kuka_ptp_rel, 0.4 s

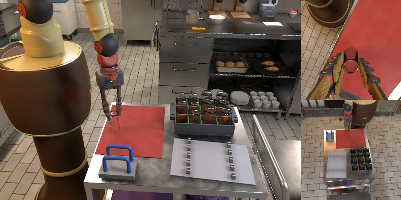R joints 37 6 48 112 0 14 -152, 333 -227 101, 0 0 -100, 91 41 0, 31. Torso joints 415. Base. Camera 461 -1072 699, 2 84 -54, 100 -2 0

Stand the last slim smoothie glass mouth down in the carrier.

PTP_REL {A1 -2.72, A2 -3.45, A3 -5.03, A4 0.14, A5 -0.95, A6 8.66, A7 2.16}
GRIP(25.6)
